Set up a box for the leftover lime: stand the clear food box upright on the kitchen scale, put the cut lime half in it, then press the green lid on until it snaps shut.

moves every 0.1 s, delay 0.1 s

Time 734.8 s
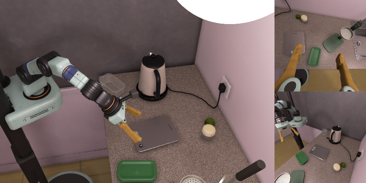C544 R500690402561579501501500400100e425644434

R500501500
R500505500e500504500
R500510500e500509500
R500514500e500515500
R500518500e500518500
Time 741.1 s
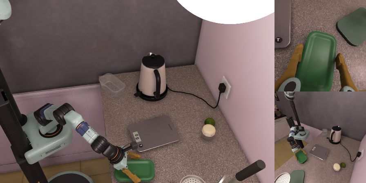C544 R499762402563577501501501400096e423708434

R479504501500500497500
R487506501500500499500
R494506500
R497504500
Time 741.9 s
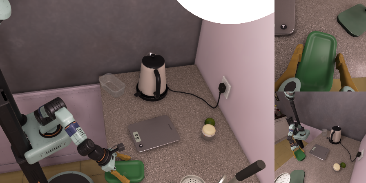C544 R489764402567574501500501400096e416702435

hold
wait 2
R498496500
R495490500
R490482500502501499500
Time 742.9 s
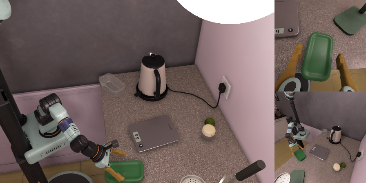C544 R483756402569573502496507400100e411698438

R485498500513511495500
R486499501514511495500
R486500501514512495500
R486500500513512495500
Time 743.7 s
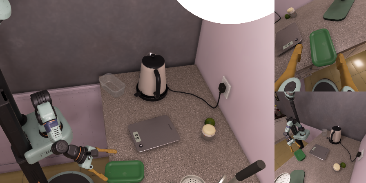C544 R471755402580560504469547418100e403694439

R491504500514509493500
R493506500514508493500
R494507501515508492500
R496508501515507491500
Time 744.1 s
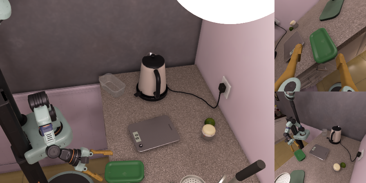C544 R467756402586551504464566434100e401695437

R497509500514506491500
R498510500514506490500
R499510500514506490500
R500510500515505490500
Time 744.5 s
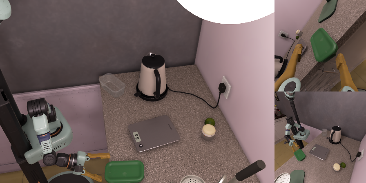C544 R466760402593538505469583454100e401699430

R500511499514505490500
R500511499514506489500
R500511500514505489460
R500510500514504489460
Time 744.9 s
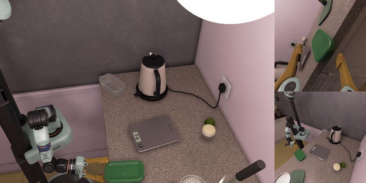C544 R466764402597522503479595475100e402706422

R501509500513503489460
R502507500512502490500
R501505500510502492460
R501503501506501494471
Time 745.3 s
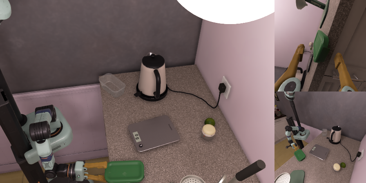C544 R466768402600506502494600495078e403716415

R501501501503500497500
R501500500502500499500
R500500500501500499500
hold
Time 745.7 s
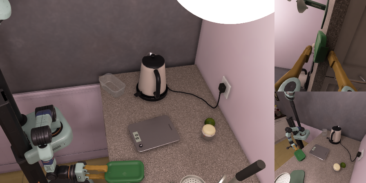C544 R466769402600501501499600501049e404719414

hold
hold
R501500500500500500464
R502500500
hold
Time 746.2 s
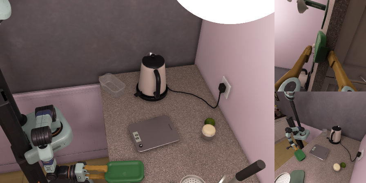C544 R466769402600500501500600502049e404719414

hold
hold
hold
hold
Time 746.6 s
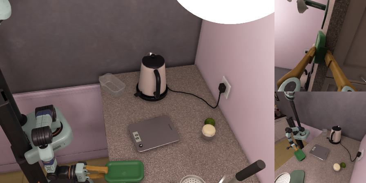C544 R467769402600500501500600502024e404720414

hold
hold
R500500500500500501500
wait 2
R500501500
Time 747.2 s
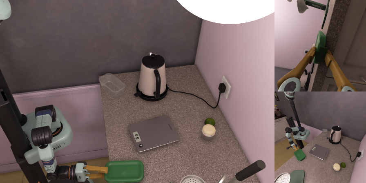C544 R467769402600500501500600501023e404719414

R500500500
R500496500
R501490500
R502480501
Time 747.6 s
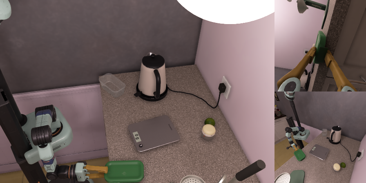C544 R467768402600501501499600502023e404719414

R505472504500499499500
R512471509500497499500
R518476513500496499500
R516484511500497499500
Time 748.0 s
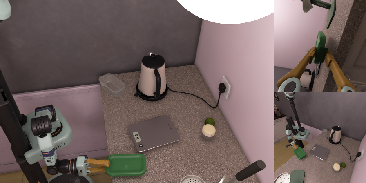C544 R470757404600501503499600502023e404710420

R510490507500498500500
R504495503
R501498501500499499500
hold
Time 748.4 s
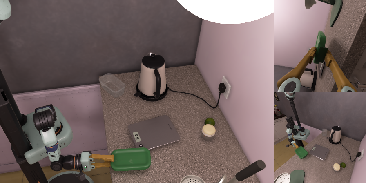C544 R474753407600501506499600502023e407707423

hold
R503500503
R508499508500499501500
R516498515500497501500
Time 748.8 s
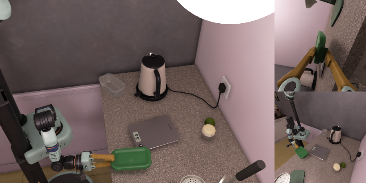C544 R475753409600500507499600502023e408707424

R523497522500496501500
R531497530499495502500
R536496535499495502500
R538495537500494502500
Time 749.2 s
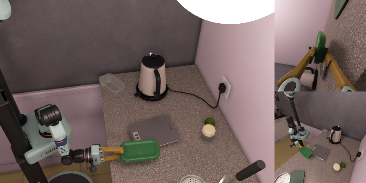C544 R487752420599503513497600501023e415704431

R539495538500494502500
R539495538499494502500
R539495538499494502500
R540497537500495502500
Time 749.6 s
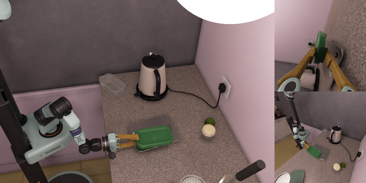C544 R502750434598506520494600500023e421704437

R540498537500496502500
R540499537
R540500537499499502500
R541501536
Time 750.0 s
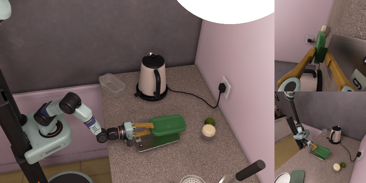C544 R518749450597508525492600499023e428706446

R541501533500500502500
R541502528500501502500
R540502523500503502500
R538503517500504501500
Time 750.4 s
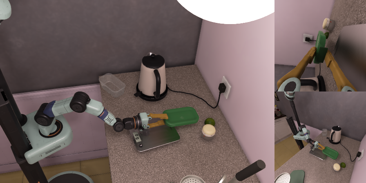C544 R535750463596511524489599498023e436713454

R535504513500505501500
R529504509500506500500
R523503506500507500500
R516502505499506500500
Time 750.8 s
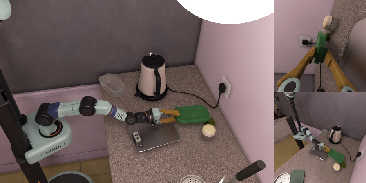C544 R549752469598513517487599499023e443725460

R511502504500504500500
R508502503500503500500
R506502502500502500500
R503501501
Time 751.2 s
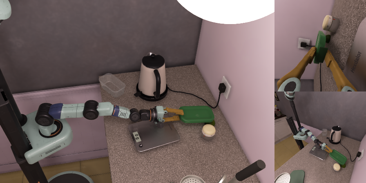C544 R553752471598513511487599500023e445735463

R501500500
hold
hold
R500501500500501500500
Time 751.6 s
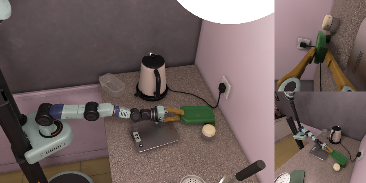C544 R554753471599513511487599500023e445738463

R501503501
R501505501500500501500
R500506501500500501500
R500505500500500501500
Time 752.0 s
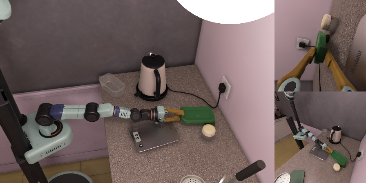C544 R554754471599514510486599500023e445740464

R500505500
R500503500499500501500
R500502500
R498502500500499501500
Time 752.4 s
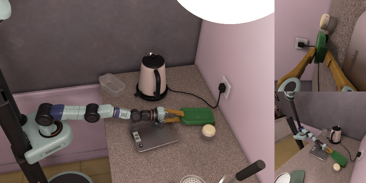C544 R554756471598514510486599499023e445742464

R497501498
R495500496500498502500
R493500496500497502500
R492500496500497502500
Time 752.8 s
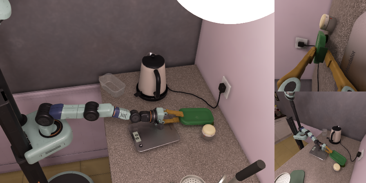C544 R553756470598515512485599499023e445737463

R491500497500497502500
R491501497
R492501497500498501500
R494501498500498501500
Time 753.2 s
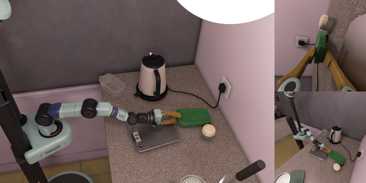C544 R549756469597516516484599498023e444729460

R496500499
hold
hold
hold
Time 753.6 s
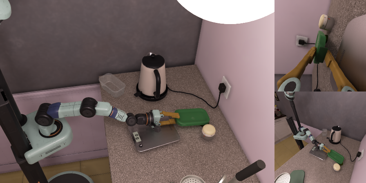C544 R548756468597516517484599498023e443728460

R501498501
R503497503500501500500
R506498505500502500500
R509501507500503500500
R510503508500502502500
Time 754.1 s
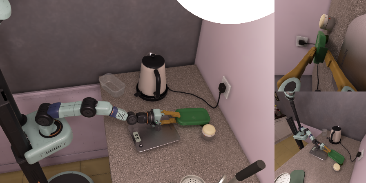C544 R549755469597517516484599498023e444729461

R508505508499502503500
R504505506499502504500
R501504504500501504500
R497503503500499503500
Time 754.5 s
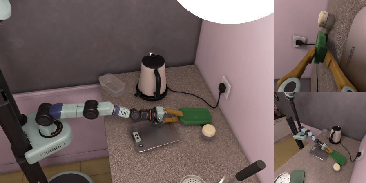C544 R552757473597521513480598498023e445735464

R493501502500496501500
R485499502500493501500
R478499503500491501500
R472499505500490501500
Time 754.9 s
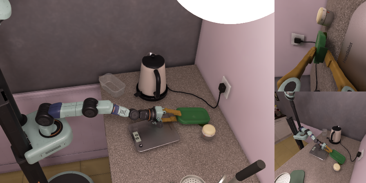C544 R549757474596523517477597497023e444730463

R469499505500490501500
R469500504500490501500
R469500504500489500500
R470500504500489500500
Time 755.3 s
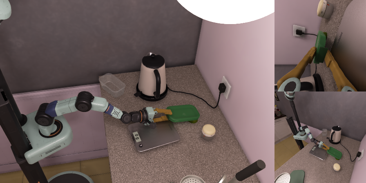C544 R536757475592524532477597493023e438715458

R472500504499490500500
R478500504500493501500
R485500503500495501500
hold
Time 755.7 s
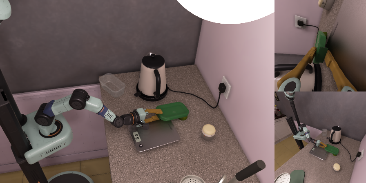C544 R525757476587525542477597490023e434710456

R498500500
hold
hold
R500500500
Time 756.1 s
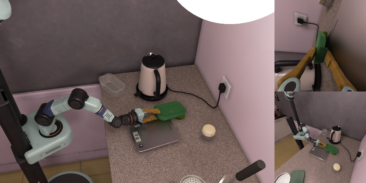C544 R524757477586525544477597489023e434710456

R499500500500499500500
R496500500500497500500
R490500499500494499500
R483500499500491499500
R478500499500489500500
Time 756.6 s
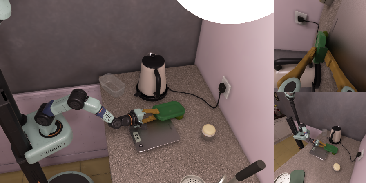C544 R522757476584525547478597488023e434709455

R475501501501488501500
R474501502501489500500
R474500503500491500500
R474500501500494500500
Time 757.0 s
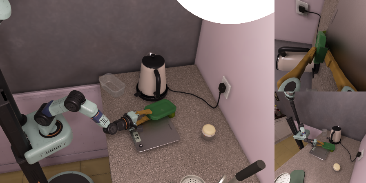C544 R511757476576524561481597486023e431707450

R473500497500495500500
R472500494500496500500
R471500492500496500500
R468500491500496500500
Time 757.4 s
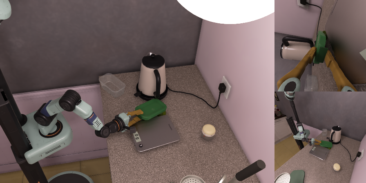C544 R501757475572524565481597484023e427704448

R465500491500496501500
R463500491500496501500
R462500491500495500500
R463500491500495500500
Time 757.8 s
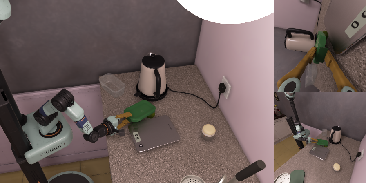C544 R487757471569525568482597483023e421700444

R465500492500496500500
R471500493500496500500
R479500496
R489501498
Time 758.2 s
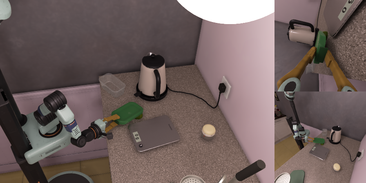C544 R472757467565524572483597483023e415698441

R496500499
hold
hold
hold
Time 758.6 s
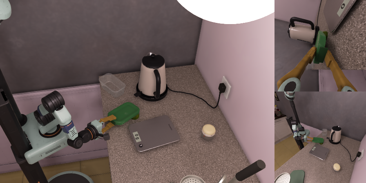C544 R469757466564525573483597482023e414698440

R500495500501500499500
R500489499502500498500
R500485492503503496500
R500484483504507495500
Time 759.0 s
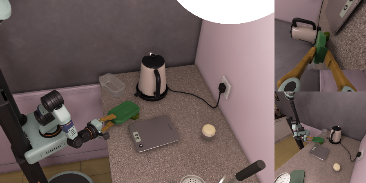C544 R469753465566521572485598485023e412697440

R499491469504512495500
R499499457503516495500
R498505451502518496500
R498506449502519496500
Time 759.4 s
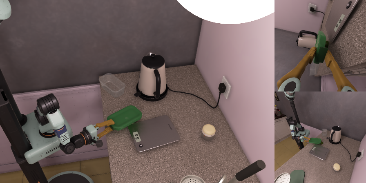C544 R469752449580513558490599492023e409699434

R497506449502520496500
R497506449502520496500
R497506449501520497500
R497506449501520497500
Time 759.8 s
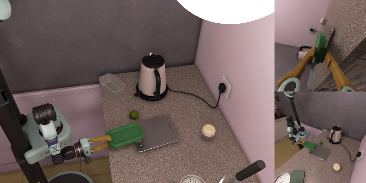C544 R468754428594507534494600497023e405703426

R497506449502520497500
R497507450502519496500
R497513454502518497500
R497520462501515498500
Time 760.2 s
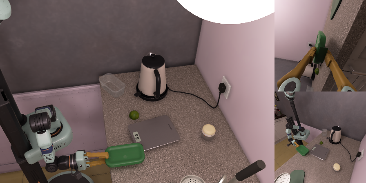C544 R467756410599501512499600501023e403707421

R498525477501509499500
R499526491500504500500
R500521499
R500513501
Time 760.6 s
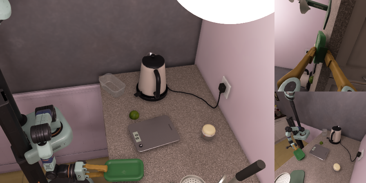C544 R466766402600499501501600501023e404717415

R500507501
R500503500500500500540
R500501500500500500540
R501500500500500500540
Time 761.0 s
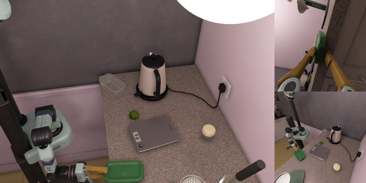C544 R466769402600500501500600501024e404720414

R501500500500500500540
R500500500500500500540
R500500500500500500536
R500500500
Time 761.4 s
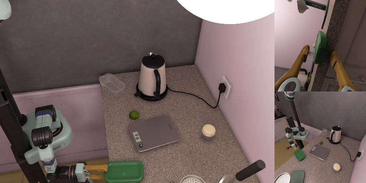C544 R467769402600499501501600501063e404720414

hold
hold
hold
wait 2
R499500500500500502500
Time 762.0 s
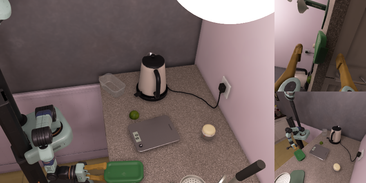C544 R467769402600499501501600501099e404720414

R499500500500500504500
R499499500500500508500
R499498500499500512500
R498498500499500515500
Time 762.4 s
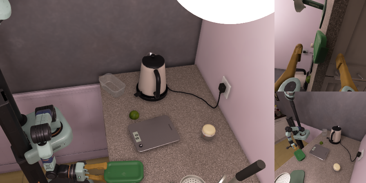C544 R466769402599510501490599501099e403714417

R497498501499500517500
R497498500499500516500
R498498500499500514500
R499499500499500510500
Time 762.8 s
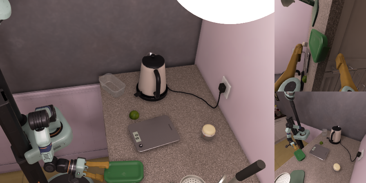C544 R465768402595530500470595499099e402706423

R499499500499500506500
hold
hold
hold
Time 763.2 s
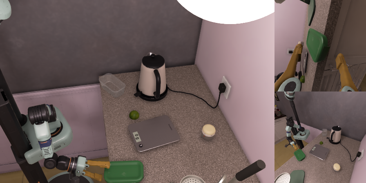C544 R465767402593538500462593498099e402702427

R500498500
R500494500e500494500
R500488500e500488500
R500482500e500482500
R500477500e500478501
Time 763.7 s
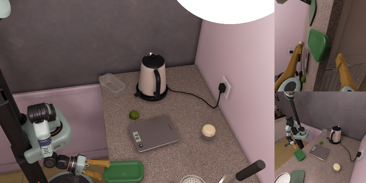C544 R465765402593537500463593498099e402699427

R500473500e499475503
R500475500e500477502
R500478500e500479500
R500479500e500479499
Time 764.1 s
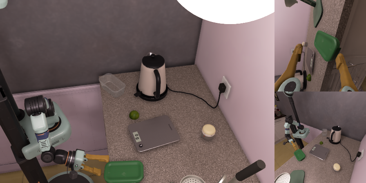C544 R465753402593538500462593498099e401687428

R500479500e500479499
R500478500e500479500
R500478500e500479501
R500480500e500480500
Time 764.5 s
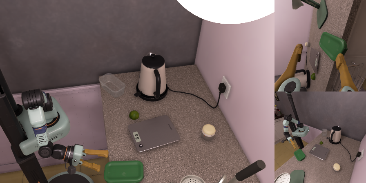C544 R465745402593537500463593498099e401680428

R501480500e500480499
R501480500e501479499
R500479500e500479499
R500479500e500479499
